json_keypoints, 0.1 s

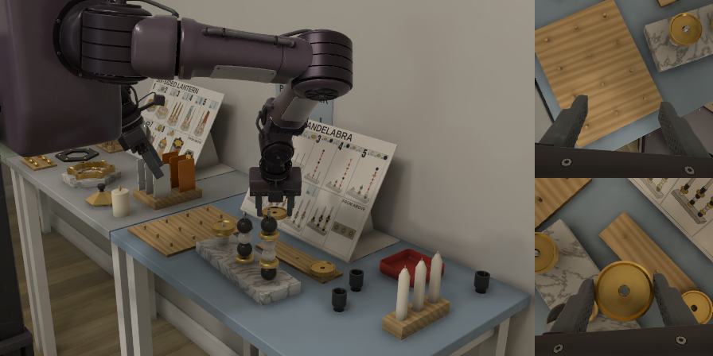R 524 -37 142, 29 36 -89, 78 -63 0, 57. L 392 247 197, 38 -23 -90, -51 -86 0, 70. Base. Camera -353 -1063 709, 60 72 -34, 77 -64 0
{"right": {"points": [489.6, -79.5, 249.0, 494.2, -12.8, 142.2, 554.3, -60.9, 142.5]}, "left": {"points": [346.7, 274.7, 304.9, 369.6, 208.3, 197.6, 415.4, 285.9, 197.2]}, "base": [0.0, 0.0, 0.000]}

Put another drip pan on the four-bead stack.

{"right": {"points": [456.5, -69.8, 279.4, 463.9, -5.2, 172.8, 517.8, -48.3, 172.8]}, "left": {"points": [347.0, 274.3, 304.8, 369.9, 208.1, 197.5, 415.7, 285.7, 197.2]}, "base": [0.1, 0.0, 0.000]}
